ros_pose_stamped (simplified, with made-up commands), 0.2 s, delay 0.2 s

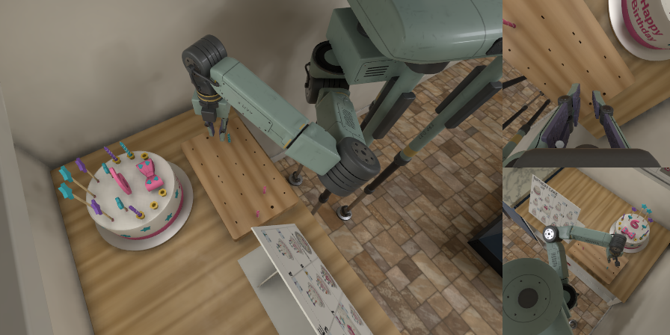R 573 95 996, 1 0 -100, 95 -31 1, 21. Base. Camera 553 539 1591, -9 -46 -88, -99 16 1
pose: {position: {x: 0.5726, y: 0.0954, z: 0.9960}, orientation: {x: 0.808, y: 0.589, z: 0.003, w: 0.001}}
gripper: {position: 0.0207}
base: {forward: 0.0000, left: 0.0000, turn_left: 0.000}

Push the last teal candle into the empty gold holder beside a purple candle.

pose: {position: {x: 0.5428, y: 0.0666, z: 0.9822}, orientation: {x: 0.832, y: 0.555, z: 0.003, w: 0.000}}
base: {forward: 0.0001, left: 0.0000, turn_left: 0.000}
